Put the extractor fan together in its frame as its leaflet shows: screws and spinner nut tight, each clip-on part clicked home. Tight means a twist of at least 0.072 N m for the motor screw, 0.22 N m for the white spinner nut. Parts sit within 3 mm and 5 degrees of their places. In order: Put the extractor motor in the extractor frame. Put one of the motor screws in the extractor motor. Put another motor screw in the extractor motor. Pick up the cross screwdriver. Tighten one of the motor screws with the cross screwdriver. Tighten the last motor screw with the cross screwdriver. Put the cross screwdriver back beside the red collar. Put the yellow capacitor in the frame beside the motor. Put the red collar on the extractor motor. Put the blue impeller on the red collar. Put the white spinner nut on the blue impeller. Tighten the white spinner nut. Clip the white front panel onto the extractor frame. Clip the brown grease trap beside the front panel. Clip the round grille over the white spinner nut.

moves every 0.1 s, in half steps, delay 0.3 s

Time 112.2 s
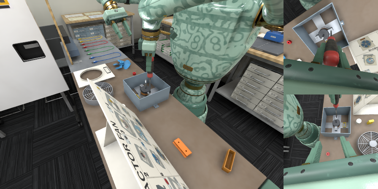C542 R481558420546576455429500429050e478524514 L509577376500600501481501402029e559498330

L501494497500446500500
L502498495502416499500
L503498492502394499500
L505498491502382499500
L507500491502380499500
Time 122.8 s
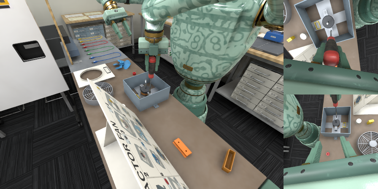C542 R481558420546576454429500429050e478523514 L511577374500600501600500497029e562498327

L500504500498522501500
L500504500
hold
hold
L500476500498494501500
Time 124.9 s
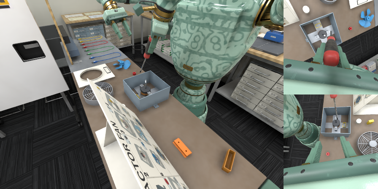C542 R481557420546576454429500429050e478523514 L510557381475593528500471596029e574496316

R550500415 L480520530549456498500
R554512414 L483516526531476503500
R553528423 L485510521517492506500
R546540443 L492504512
R538544461
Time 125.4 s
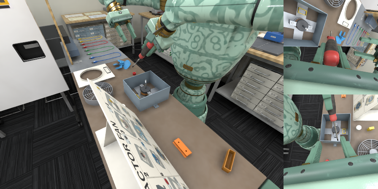C542 R488558407546576455430500429050e471525503 L505562388457576549449435557029e577513308

R527538476
R517528484
R508516493
hold
hold
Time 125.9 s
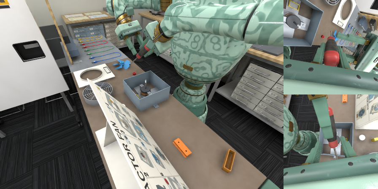C542 R499567393546576455430501429050e465530490 L503563391453571553449430550029e576517308

hold
hold
R502498499500500500460
R502498499500500500460
R502500499501500502464
R503500503
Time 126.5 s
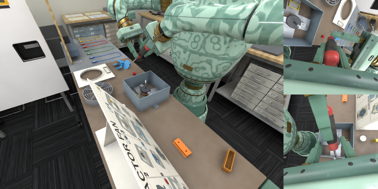C542 R500569391546576454429500429050e465531489 L503563391453571553449430550029e576517308

hold
hold
L500498500500500500500
hold
hold
hold
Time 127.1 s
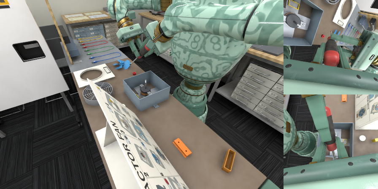C542 R500569391545577454429500430027e465531488 L503563391454571553449430550029e576517308

L500498500
hold
hold
hold
L500500500500500500527
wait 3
L505494496
L514476481499498503500
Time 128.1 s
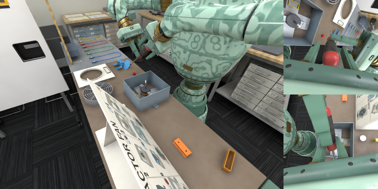C542 R500569391546577455429500429027e465531488 L503563391454571553449430550056e576518308

L525456466
R502498499 L537440457
R500502504503500501500 L543442452
R491514525511500511500 L543472451499500496500
R483530550522496523500 L543506446495500493500
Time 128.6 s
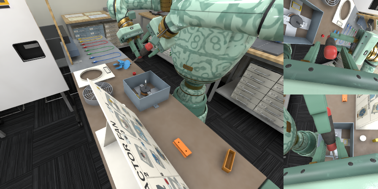C542 R500569391546577455429500429027e465531488 L507558386453571552450429550056e581515306

R478540563529480536500 L551530434490498491500
R477542565533466540500 L564540418487498488500
R479542560533458545500 L572544406485496484500e584496484
R479544556529454546500 L577546400482496481500
R479548549524448544500 L578546400481496480500
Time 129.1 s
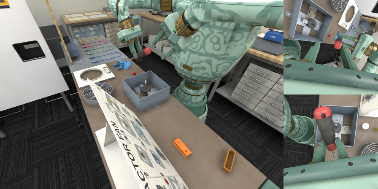C542 R496576402533590471436499423027e465529489 L519556371455575548446434553056e597513299

R479552545517444538500 L578546400478496478500
R483558539509438527500 L579546397478496478500
R487564533503434514500 L581546396478496477500
R491572527501432504500 L581546396478496477500
R494578517501432502500 L579546397478496477500e553498509
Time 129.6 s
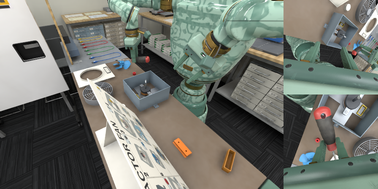C542 R491589414503600499476499403027e463526483 L538568345467588534435453560056e619513296

R497586510500434500500 L581548396478496477500e554498511
R500586504500440500500 L581546396480496476500
R499578503500460500500 L581544396480496478500
R501564502498480501500 L578548400481496480500
R501546502 L570556412483498483500
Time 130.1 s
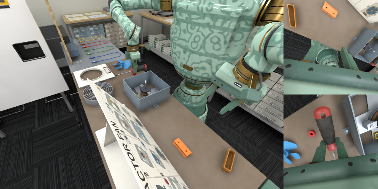C542 R489609419500600500536500407027e463531484 L558580319483597516427477564056e636514298

R501530502 L559566427485498484500
R501514502500500500500 L540570449488498487500
L523566471493500492500
R501502502 L510554487496500495500
L504538494
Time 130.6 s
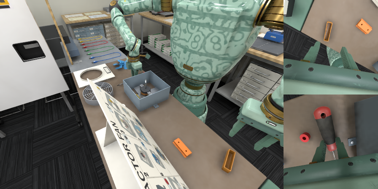C542 R489623419500600499549500413027e463537481 L575594297498600503423496563056e645518300

L502518499
hold
hold
hold
R500500500500500500500
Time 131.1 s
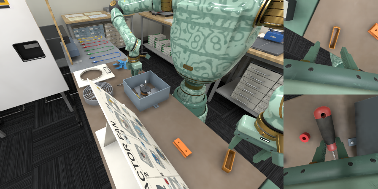C542 R489623420500600500549500413027e463537481 L577605294500600501423500563056e643522299

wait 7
R500500500500500500525 L500500500
hold
hold
hold
R501498502
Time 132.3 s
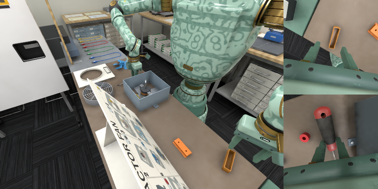C542 R489623419500600500549500413044e463537481 L577604294500600501423500563056e643522299

R501480502
R500456500
R502424499500502500500
R502402499
R499396498500520500500
R495404493500546500500
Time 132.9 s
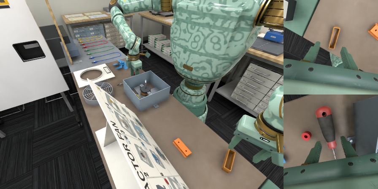C542 R489619420500600500549500413052e463535482 L577605294500600501423500563056e643522299

R490422485502568499500
R481442473502582499500
R474464463500590500500
R470478458500592500500
R470490458500590500500
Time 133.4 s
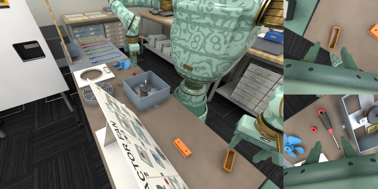C542 R488595418499600500522500403052e463526485 L577604294500600501423500563056e643522299

R471496460500590500500
R472500462498590501500
R472500462499590503500
R473500464499588503500
R474500463500590500500
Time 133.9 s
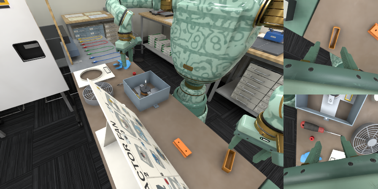C542 R480589408500600501444501417052e462527478 L577604294500600501423500563056e643522299

R475500465498590501500
R475502465499590503500
R473500465499588503500
R475500465500590500500
R474500463500590500500
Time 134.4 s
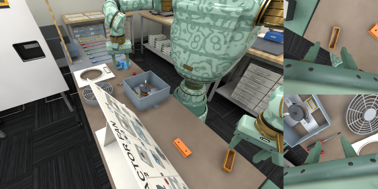C542 R473589398500600500401501484052e461531470 L577604294500600501423500563056e643522299

R474502463501588502500
R474502463499588503500
R476502462499590503500
R476504462499590503500
R475508460499590503500
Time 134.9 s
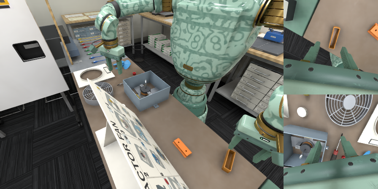C542 R466590388500600501421500561052e461535461 L577604294500600501423500563056e643522299

R477512458500590500500
R478514455500590500500
R481518454499590503500e514514449
R484522450499588503500e516508448
R490530442499584503500e521506440
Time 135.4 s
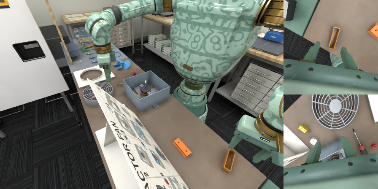C542 R460592378500600500490500600052e463540450 L577604294500600501423500563056e643522299

R496538435499576503500e527510433
R504540436499552503500e531508432
R510538440e535508436
R512532450498504501500e532508446
R511526463
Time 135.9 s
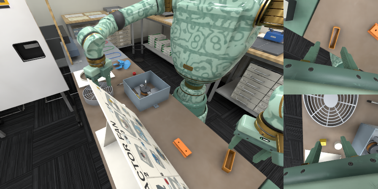C542 R456599364500600501563499578052e469543435 L577605294500600501423500563056e643522299

R507514480
R503504492
hold
hold
R500520494
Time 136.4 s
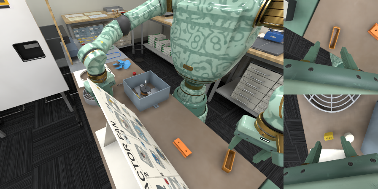C542 R459607352501600501570499571052e476545422 L577605294500600501423500563056e643522299

R498540490500502500500
R499550492
R498546494499502503500
R499538498
R502526499
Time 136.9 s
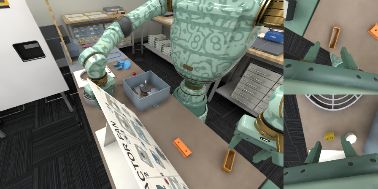C542 R459611351501600500571499571052e478547420 L577605294500600501423500563056e643522299

R500512500
R500504500
hold
hold
R501500502500500500460
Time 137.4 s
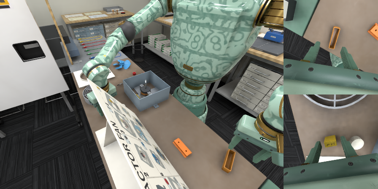C542 R459620350500600500571500570052e482551418 L577605294500600501423500563056e643522299

R501500502500500500460
R500498500500500500460
R500498500
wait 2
R501498502500500500471
hold
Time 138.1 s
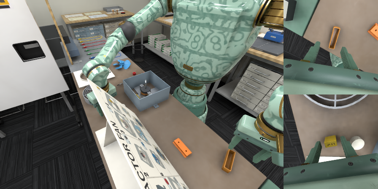C542 R459620350500600500571500570041e482551418 L577605294500600501423500563056e643522299

R501486502
R502462506
R507434517
R514414531
R520408546501486497500
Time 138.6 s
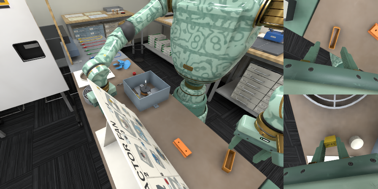C542 R459618350499600500571500570029e481550418 L577605294500600501423500563056e643522299

R526408554501462497500
R535422555501442497500
R544440551502434499500
R555462545502430499500
R563480539502430499500
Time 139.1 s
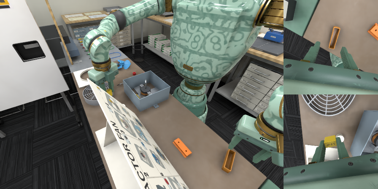C542 R463596360499600499558501582029e470542432 L577605294500600501423500563056e643522299

R568492535502430499500
R570498535502430499500
R572506536502430499500
R577516536502430499500
R566540530501440497500
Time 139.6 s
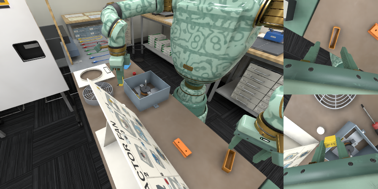C542 R478589371499600499500501600029e464535442 L577605294500600501423500563056e643522299

R542572520501458497500
R519586510501478497500e510554504
R508580503500492500500
R503562501
R501544502
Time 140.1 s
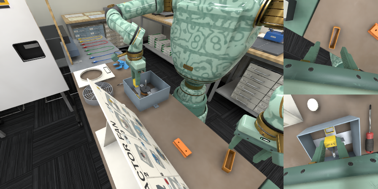C542 R493600378500600500451500587029e464538444 L577604294500600501423500563056e643522299

R500526500
R500512500
hold
hold
hold
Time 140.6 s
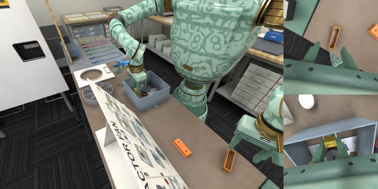C542 R494613378500600500450500587029e467547445 L577604294500600501423500563056e643522299

hold
R498502494500498500500
R496506491
R497506493
R499502498498500501500
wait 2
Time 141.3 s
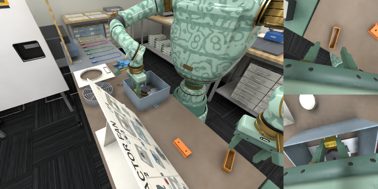C542 R493614377500600500450500586029e467548444 L577604294500600501423500563056e643522299

R497506499
R497512499
R500516500
R501516502500500500500
hold
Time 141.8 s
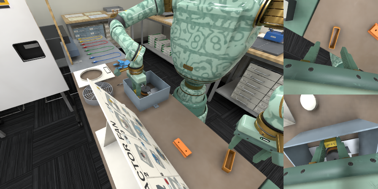C542 R493615376499600499450501586029e467548444 L577604294500600501423500563056e643522299

R498508501
hold
hold
R498512501
R498514501
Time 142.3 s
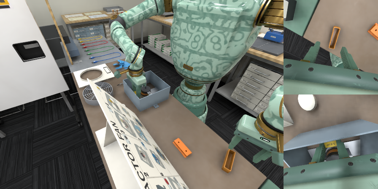C542 R493617376500600499449501586029e468549444 L577604294500600501423500563056e643522299

R498518501
R498520501
hold
hold
R498506501
R498500501
